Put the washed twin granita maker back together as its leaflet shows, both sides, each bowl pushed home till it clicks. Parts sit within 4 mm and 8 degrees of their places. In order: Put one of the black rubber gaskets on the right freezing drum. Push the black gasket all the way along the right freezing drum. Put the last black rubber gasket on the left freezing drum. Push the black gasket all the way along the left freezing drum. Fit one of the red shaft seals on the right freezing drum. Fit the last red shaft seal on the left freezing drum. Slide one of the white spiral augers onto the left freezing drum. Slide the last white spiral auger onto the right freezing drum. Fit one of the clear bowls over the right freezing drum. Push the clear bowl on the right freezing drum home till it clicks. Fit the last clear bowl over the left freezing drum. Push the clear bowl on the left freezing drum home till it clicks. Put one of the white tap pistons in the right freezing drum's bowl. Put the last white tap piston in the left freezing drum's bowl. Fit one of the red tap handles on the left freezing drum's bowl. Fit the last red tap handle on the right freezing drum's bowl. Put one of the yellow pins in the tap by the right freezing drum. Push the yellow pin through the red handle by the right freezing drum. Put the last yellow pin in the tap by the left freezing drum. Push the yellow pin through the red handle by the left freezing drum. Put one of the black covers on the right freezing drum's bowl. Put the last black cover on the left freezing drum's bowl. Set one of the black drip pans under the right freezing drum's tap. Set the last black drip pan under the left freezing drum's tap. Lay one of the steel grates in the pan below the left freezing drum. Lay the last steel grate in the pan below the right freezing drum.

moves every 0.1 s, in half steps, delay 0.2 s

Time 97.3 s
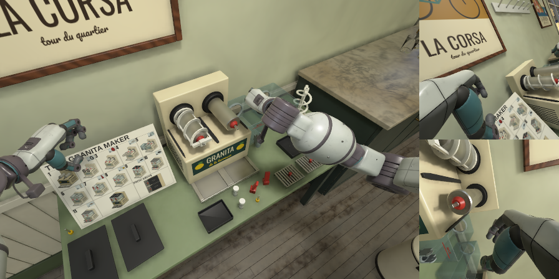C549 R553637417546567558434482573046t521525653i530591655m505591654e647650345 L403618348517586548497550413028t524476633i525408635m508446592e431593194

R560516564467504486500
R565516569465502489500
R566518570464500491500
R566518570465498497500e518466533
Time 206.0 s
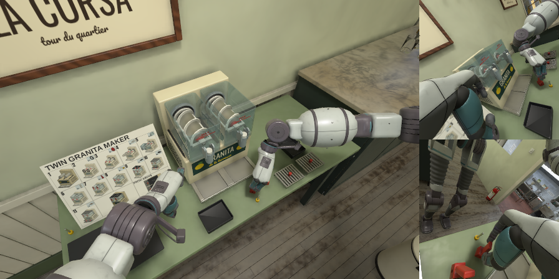C549 R546698360487599505460499409012t521534653i523578655m509555593e668620370 L472652326504597524483524405028t524476633i525408635m508446592e436585180

Rt500499500i500498500
Rt501507498i501492497m500500498
Rt501515496i502485494m500499496
Rt502522493i503480492
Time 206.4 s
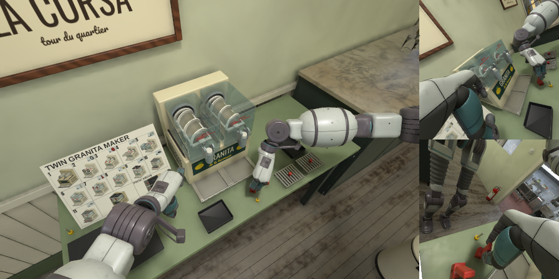C549 R546698360487599505460499409009t521535653i524575656m509555593e668620370 L472652326504597524483524405028t524476633i525408635m508446592e436585180

Rt502521494m500500496
Rm500500496
R498498499m500500496
R500488500m500500496
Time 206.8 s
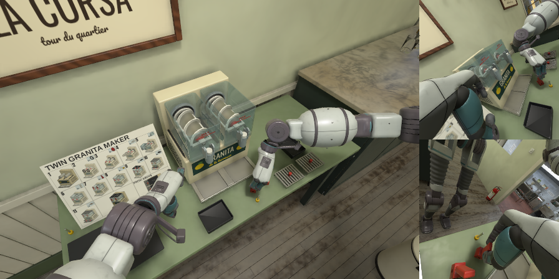C549 R546698360487599505460499409006t521537653i524573654m509554588e668620370 L472652326505597524483524405028t524476633i525408635m508446592e436585180

R500478500
R500470500m500500496
R500466500
R500466500m500500497
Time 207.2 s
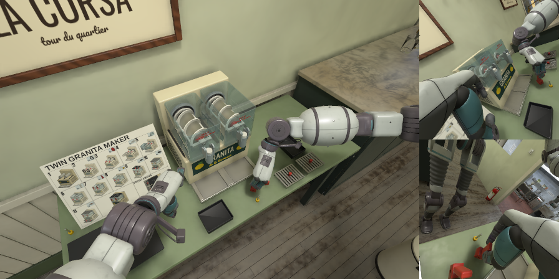C549 R546695360487599505460499408006t521537653i524573654m509554583e668619371 L472652326504597524483525405028t524476633i525408635m508446592e436585180

R500470500t503520494i503481493m500501498
R502484501
hold
R500500500
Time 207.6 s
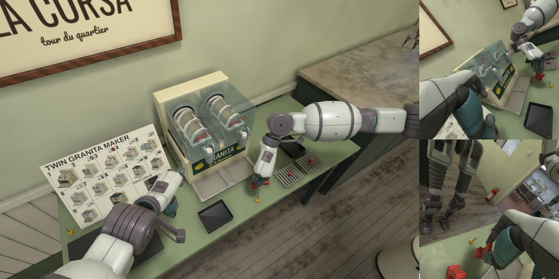C549 R546688360487599505460499409007t521537653i524573654m509555580e669617372 L472652326505597524483524405028t524476633i525408635m508446592e436585180

hold
hold
R486478501500506500500
R470456499500512500500e489486512
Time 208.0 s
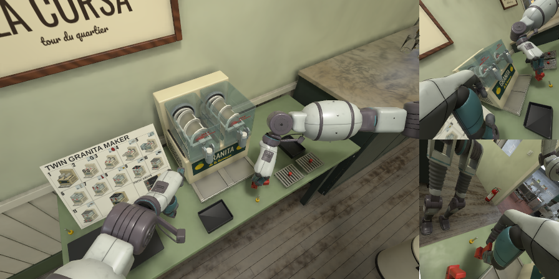C549 R546688360487599505460499409007t521537653i524573654m509555579e669617372 L472652326505597524483524405028t524476633i525408635m508446592e436585180

R456432501500520500500e483482518
R447420500500524500500e479482520
R443412500499526502500
R439406502501528503500
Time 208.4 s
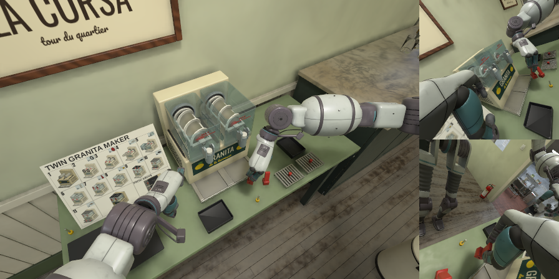C549 R539677360488599506450499414007t521537653i524573654m509555579e667614374 L472652326504597524483524405028t524476633i525408635m508446592e436585180

R440408501501528503500
R443408500501526503500
R442408502502526501500
R440408501502528501500
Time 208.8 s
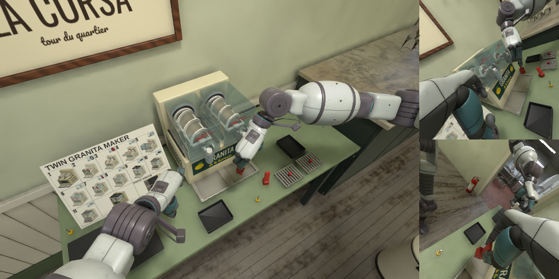C549 R527658360488599509433499425007t521537653i524573654m509555579e660611379 L472652326504597524483524405028t524476633i525408635m508446592e436585180

R440408501501528503500e448470523
R440410501501528503500
R440408501501526503500
R442414502500526500500
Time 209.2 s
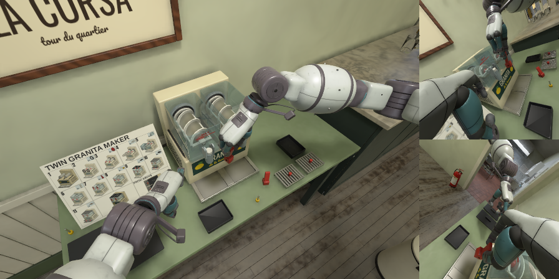C549 R514638361490599512420499441007t521537653i524573654m509555579e650606384 L472652326504597524483524405028t524476633i525408635m508446592e436585180

R443436512502524501500
R445466520502520501500
R460504526501512503500
R477526524501504503500
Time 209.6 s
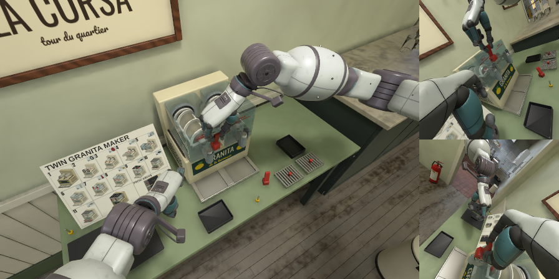C549 R501622362493599514410499456007t521537653i524573654m509555579e636599387 L471652326504597524483524405028t524476633i525408635m508446592e436585180

R493526517t504521494m500501499
hold
hold
hold
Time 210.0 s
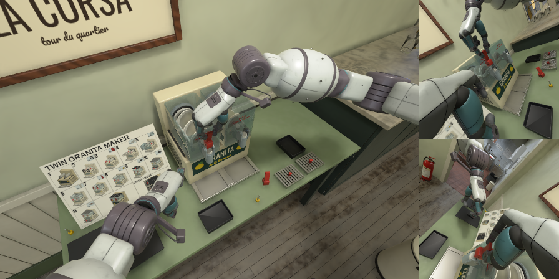C549 R497626366493599514409499460007t521537653i524573654m509556579e632601387 L472652327504597524483524405028t524476633i525408635m508446592e436585180

hold
hold
hold
hold
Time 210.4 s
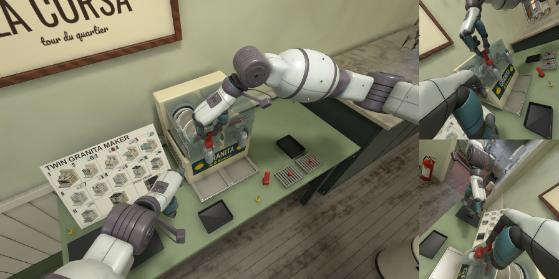C549 R497626366492599514409499460007t522537653i524573654m509556579e632601387 L472652326504597524483525405028t524476633i525408635m508446592e436585180

hold
hold
hold
R498506499501498498500
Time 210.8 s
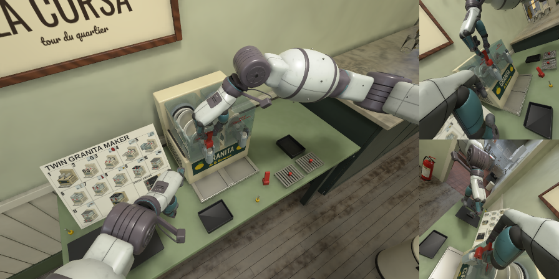C549 R497626366492599514409499460007t522537653i524573654m509556579e632601387 L472652326504597524483524405028t524476633i525408635m508446592e436585180

R497512501500496496500
R497514501
R500512500500498500500
R500512500
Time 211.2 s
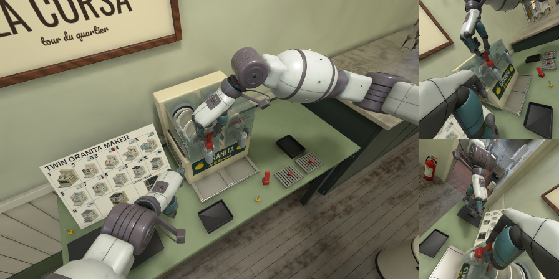C549 R497628366494599514409500458007t522537653i524573654m509556578e631601387 L472652326504597524483524405028t524476633i525408635m508446592e436585180

R502514501
R500514500
R500514500
R500512500
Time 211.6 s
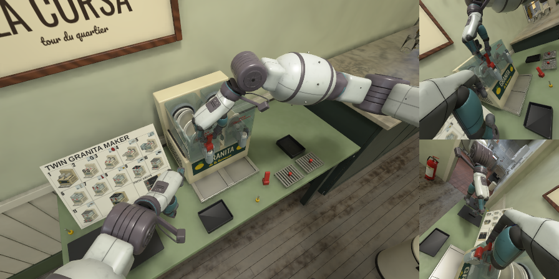C549 R497630366493599514410500457007t522537653i524573654m509556578e632602386 L472652326504597524483524405028t524476633i525408635m508446592e436585180

R500512500
R500508500
hold
hold
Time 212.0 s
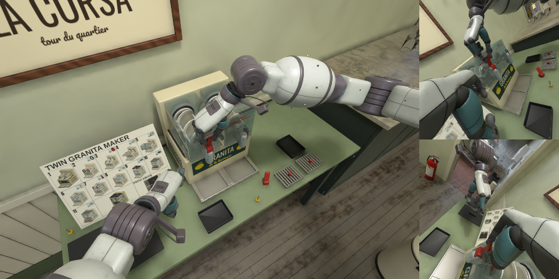C549 R497633366493599514410500457007t522537653i524573654m509556578e632603386 L472652326505597524483524405028t524476633i525408635m508446592e436585180

hold
hold
hold
hold
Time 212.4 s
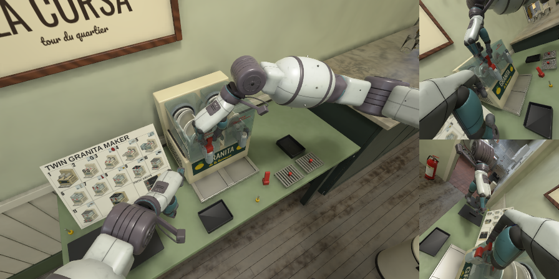C549 R497633366493599514410500457007t522537653i524573654m509556578e632603386 L472652326504597524483524405028t524476633i525408635m508446592e436585180

Rt502516496i502486496
Rt501505499i501495499
Rt500499500i500500499
Ri500500499
